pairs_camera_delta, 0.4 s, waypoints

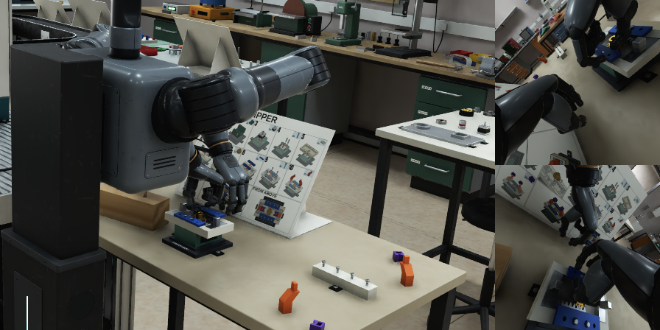R -107 111 1855, -5 97 25, 81 -10 58, 7, tips 17 29 108, 25 61 109, 6 45 64, -14 43 57. L -54 110 1972, -8 95 30, -66 -28 70, 19, tips 17 -29 123, 25 -64 125, 6 -64 125, -13 -41 67. Base. Camera 734, 8 -95 -29

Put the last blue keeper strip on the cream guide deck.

R: position x=+0 y=+5 z=+2 grip=-7 thumb thumb_x=+4 thumb_y=+17 thumb_z=-7 index index_x=-1 index_y=-16 index_z=-9 middle middle_x=+0 middle_y=+0 middle_z=+0 ring ring_x=+0 ring_y=+0 ring_z=+0 | L: position x=+0 y=+0 z=+0 grip=+1 thumb thumb_x=+0 thumb_y=+0 thumb_z=+0 index index_x=+0 index_y=-1 index_z=+0 middle middle_x=+0 middle_y=+0 middle_z=+0 ring ring_x=+0 ring_y=+0 ring_z=+0 | base forward=+0 left=+0 turn_left=+0.0
